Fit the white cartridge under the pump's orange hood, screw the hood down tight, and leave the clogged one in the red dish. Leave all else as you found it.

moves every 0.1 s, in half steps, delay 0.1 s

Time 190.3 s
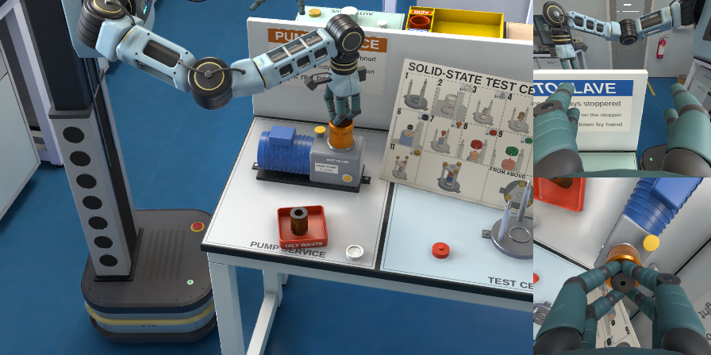C541 R528759601500600500480500598000t518491631i519505629m481511630r481498629e455717580 L492734693475511404403500525112t519566631i519434631m481434631r481566631e432749756

Rt501504498i500499499m500494498r500500499
Ri500498499
Rt500506498i500496498m500492497r500502498
Rt500509496i500492496m500488495r500506496
Rt500510496i500491495m500487494r500508495
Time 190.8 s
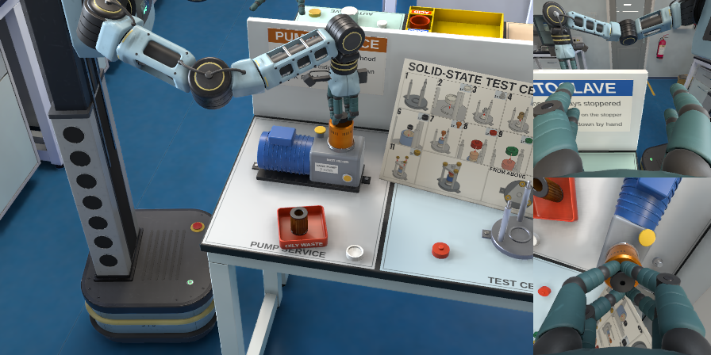C541 R528759601499600500486500599000t519491630i519505629m481510630r481497628e455717580 L492734693475511404403500525112t519566631i519434631m481434631r481566631e432749756

Rt500505498i500496498m500492497r500502498
Rt500495500i500507501m500503500r500491501
Rt500489501i500515502m500511501r500483503
Rt500488501i500516502m500512501r500481503
Rt500490501i500517502m500510501r500481503
Rt500493501i500513502m500504501r500483503
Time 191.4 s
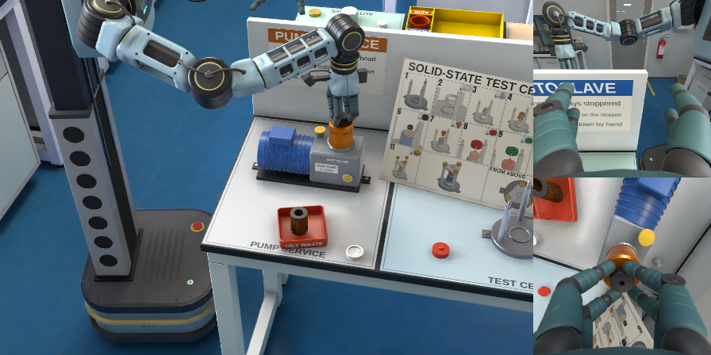C541 R528759601499600500486500599014t519482631i519513630m481517630r481489629e455717580 L492734693476511404403500525112t519566631i519434631m481434631r481566631e432749756

Rt500499500i500504501r500495501
R498496500t500495500i500506500m500507500r500495500
R498488500m500507500
R496476500t500495500m500507500
